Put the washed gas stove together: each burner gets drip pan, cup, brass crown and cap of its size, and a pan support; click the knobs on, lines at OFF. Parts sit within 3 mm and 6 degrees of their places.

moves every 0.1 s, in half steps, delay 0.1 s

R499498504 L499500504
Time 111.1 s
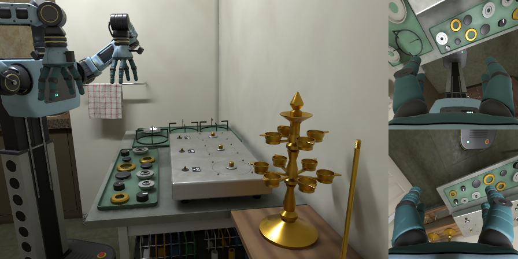C514 R399525469500600500526500596112t519434631i519566631m481566631r481434631e324473457 L427521551500600500473500404112t519566631i519434631m481434631r481566631e416480625

B501500503
B504500510
B508499521
R501500503 L501500503 B512499532
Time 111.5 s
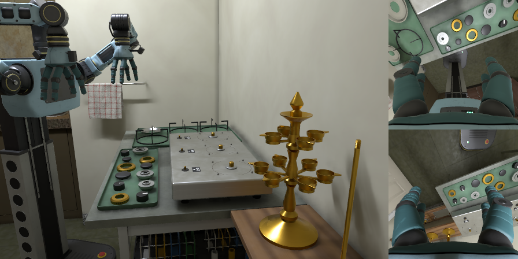C514 R402525470500600500525500597112t519434631i519566631m481566631r481434631e326473456 L428521552500600500475500403112t519566631i519434631m481434631r481566631e416480626

B516498542
B519498550
B522498558
B525499566
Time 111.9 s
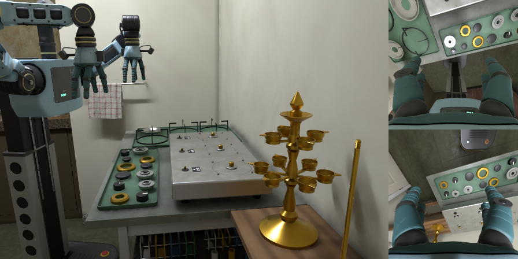C514 R421525478500600500512500599112t519434631i519566631m481566631r481434631e345473455 L437522563500600500488500401112t519566631i519434631m481434631r481566631e415480634

B528499572
B529499577
B530498580
B531498582
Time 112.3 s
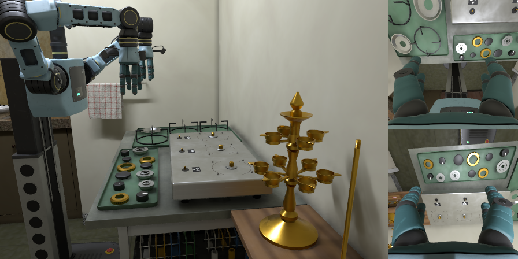C514 R450525497500600500490500600112t519434631i519566631m481566631r481434631e379473458 L447521584500600500509500400112t519566631i519434631m481434631r481566631e411480648

B531498582
B531499581
B530499579
B529499575
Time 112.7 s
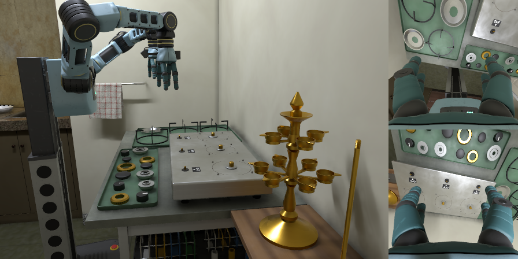C514 R477525525500600500467500594112t519434631i519566631m481566631r481434631e417473470 L453521608500600500533500406112t519566631i519434631m481434631r481566631e402480662

B526498570
B524498563
B521498556
B518499548
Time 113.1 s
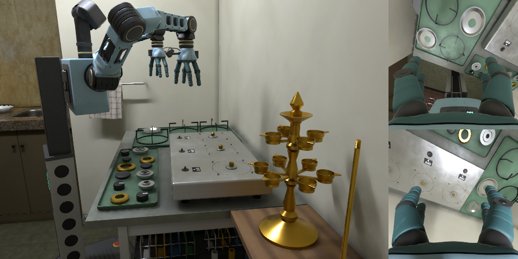C514 R493525553500600500449500586112t519434631i519566631m481566631r481434631e446473488 L453521630500600500551500414112t519566631i519434631m481434631r481566631e393480673

B514499539
B511499528
B507499518
hold
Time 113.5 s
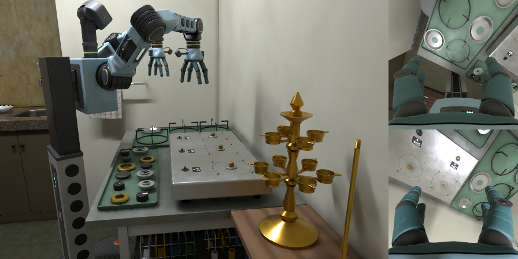C514 R499525569500600500440500580112t519434631i519566631m481566631r481434631e461473500 L452521641500600500560500420112t519566631i519434631m481434631r481566631e386480678

hold
hold
hold
hold
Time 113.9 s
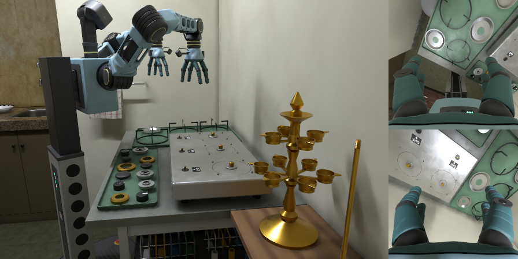C514 R499525569500600500439500580112t519434631i519566631m481566631r481434631e463473502 L451521641500600500560500420112t519566631i519434631m481434631r481566631e385480678

hold
R496514492500492500500t500512500i500488500m500488500r500512500 L492516506t500488500i500512500m500512500r500488500
R492530480501484498500 L482532509500498500500
R487554464501472498500t500511500i500489500m500489500r500511500 L473554516500486500500t500489500i500511500m500511500r500489500
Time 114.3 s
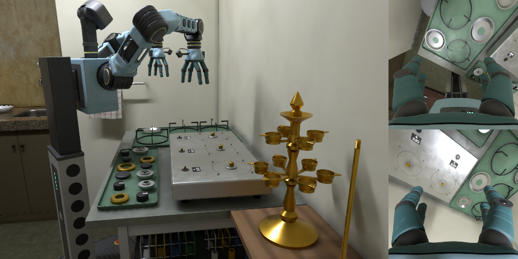C514 R500526569500600500438500578103t519441632i519560632m481560632r481440632e463474502 L451522642500600500560500420103t519559632i519440632m481440632r481560632e385480678

R485576451503462497500t500510499i500490499m500490499r500510499 L467570523497470501500t500489499i500510499m500510499r500489499
R483600437503452497500t500511500i500490500m500490500r500510500 L466580527497452503500t500489500i500511500m500511500r500489500
R480618428503442497500t500511500i500489500m500489500r500511500 L466582527496436505500t500489500i500511500m500511500r500489500
R476632427503434497500t500512500i500489500m500489500r500511500e477602425 L467578525494426504500t500488500i500512500m500512500r500488500
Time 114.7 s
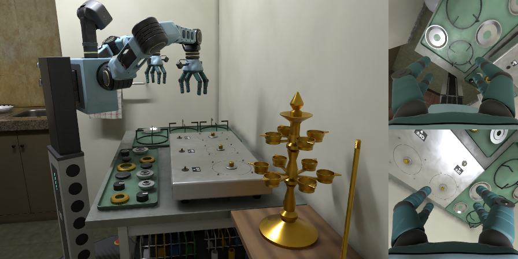C514 R498538561501600502424500565077t519454631i519547631m481547631r481453631e464483493 L447533645499600499573500431076t519545631i519453631m481453631r481547631e381484683

R471638434503430497500t500511500i500489500m500489500r500511500e452546442 L469574523494422504500t500488500i500511500m500511500r500489500
R461638460503430497500t500510500i500489500m500489500r500511500e456510467 L469568523495418503500t500490500i500511500m500511500r500489500
R447634493503430497500t500505500i500495500m500495500r500505500 L468566525493418502500t500495500i500505500m500505500r500495500e468512519
R441610546504430499500t500503500i500495500m500495500r500505500 L471564524493416502500i500505500m500505500r500495500
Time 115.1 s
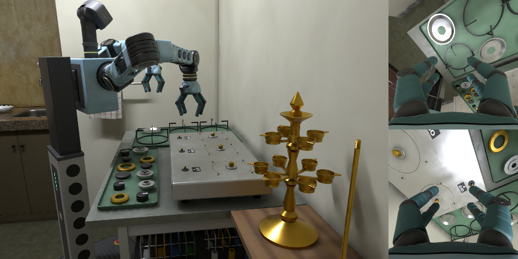C514 R494560552501600505405500533051t519468631i519535632m481535632r481465632e459495482 L442545649498600495595500467051t519532631i519465631m481465631r481535631e376487688

R438580593504428499500t500507498i500490498m500490498r500510498 L474562521493416502500t500494499i500509499m500509499r500491499
R439550627506430500500t500501500i500497500m500497500r500503500e610724562 L477558520494416500500t500499500i500503500m500503500r500497500
R442530643508432501500i500499500m500499500r500501500e604762600 L477556518494418500500
R443518652508432501500e589740645 L475556517494418498500
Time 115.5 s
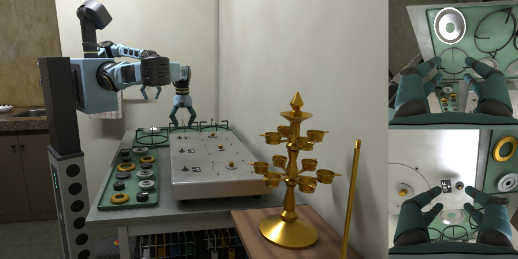C514 R485573565499600507400499494042t519471631i519529631m481529631r481471631e468511485 L439555652501600491599500512042t519529631i519471631m481471631r481529631e371489691

R439514657508432501500e575670668 L473556518492416497500i500499500m500499500
R438512663506428500500e568600676 L470558520492416497500
R437512665506428500500e558546673 L470558520493416496500
R438514663506428502500e546522671 L470560520495416496500
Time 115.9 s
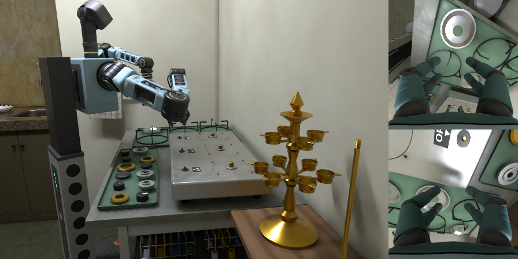C514 R476576589494599510409499458044t519470631i519530631m481530631r481470631e481543507 L435564655507599489584500554044t519530631i519470631m481470631r481530631e365491693

R438516661506428502500e534504665 L471562518496414494500
R439516659507428504500e517498664 L471564518496414494500e468532515
R441516658507428504500 L471566518496416494500e467544518
R441516658507428504500 L468574521496416494500e465562522
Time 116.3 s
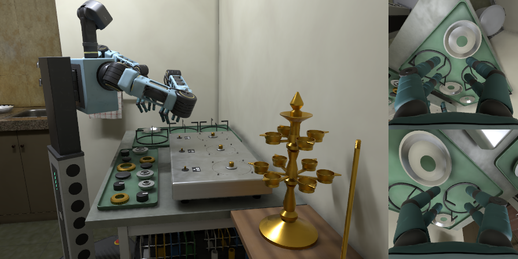C514 R467578614489599508432499427044t519470631i519530631m481530631r481470631e487545534 L431574658514599492551500586044t519530631i519470631m481470631r481530631e359494695

R441516659507430504500 L465580522498416493500e463576522
R441516659506430506500 L465586524500426494500e467574518
R441516659506430506500 L465586524500442494500e468568513
R442524656506430508500 L470578522499462496500e477560507
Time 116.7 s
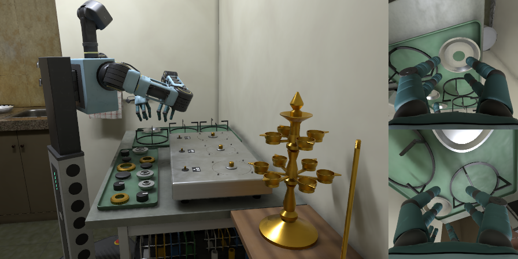C514 R458581639484599504465498406044t519470631i519530631m481530631r481470631e483544560 L426587662519598498510500599044t519530631i519470631m481470631r481530631e354505698

R444536650506432508500 L475566517e477552505
R453554621504448506500 L482548511e487536502
R467572586505468504500 L490530505
R482574547 L496516501
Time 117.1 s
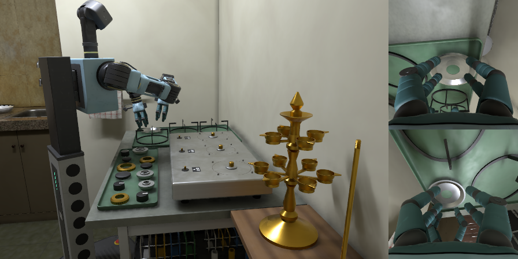C514 R449587661479598498499498400044t519470631i519530631m481530631r481470631e469539584 L423597665521598500498501600044t519530631i519470631m481470631r481530631e350513699

R493568521
R500552506504500499500
R502536501 L499500496
hold
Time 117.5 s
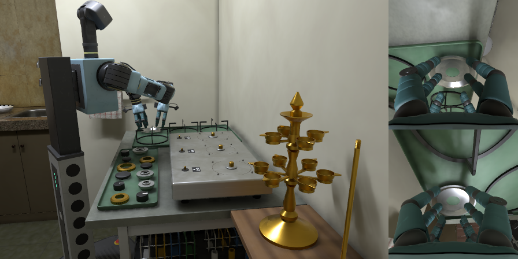C514 R448597666479598498503499400044t519470631i519530631m481530631r481470631e462540590 L422598665521598500498501600044t519530631i519470631m481470631r481530631e350514700

hold
hold
R499500496
hold
hold
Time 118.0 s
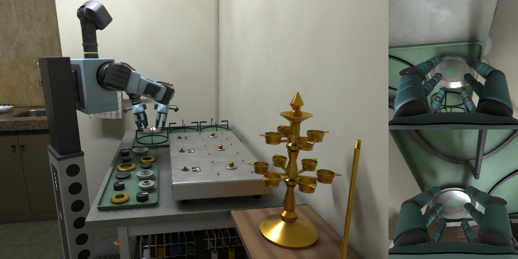C514 R448598666480598499503500400044t519470631i519530631m481530631r481470631e462541589 L422598665521598500498501600044t519530631i519470631m481470631r481530631e350514700

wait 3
R500498494 L499498496
hold
hold
R499498496
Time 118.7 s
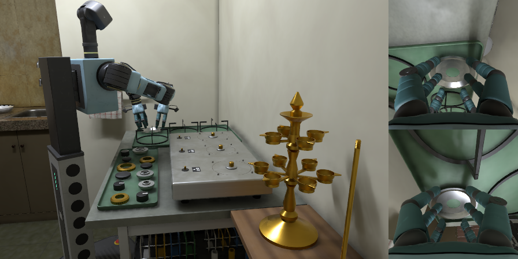C514 R448598666479598499503500400044t519470631i519530631m481530631r481470631e462542589 L422598665521598500498501600044t519530631i519470631m481470631r481530631e350514700

L499498497
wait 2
R495510496 L499510496502498501500
R491522495 L498522493
R491530495 L498532493e512526502
